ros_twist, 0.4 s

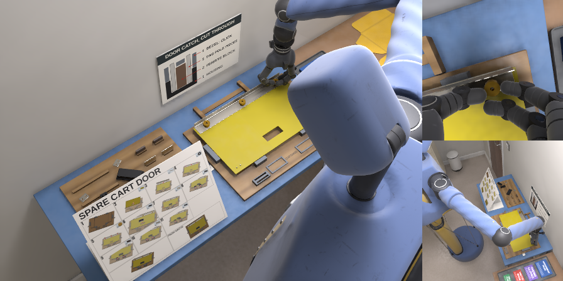R 583 -743 34, -1 0 -100, -56 -83 1, 7, tips 0 -21 159, 15 21 160, -15 -3 154. Base. Camera 17 407 1402, 36 -46 -81, -79 -62 1

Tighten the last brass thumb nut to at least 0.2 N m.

twist: {linear: {x: 0.000, y: 0.000, z: 0.000}, angular: {x: 0.00, y: 0.00, z: 0.00}}
gripper: {position: 0.047}
thumb: {thumb_x: 0.000, thumb_y: -0.039, thumb_z: 0.000}
index: {index_x: 0.000, index_y: 0.026, index_z: 0.000}
middle: {middle_x: 0.000, middle_y: 0.070, middle_z: 0.012}
cmd_vel: {linear: {x: 0.000, y: 0.000}, angular: {z: 0.000}}
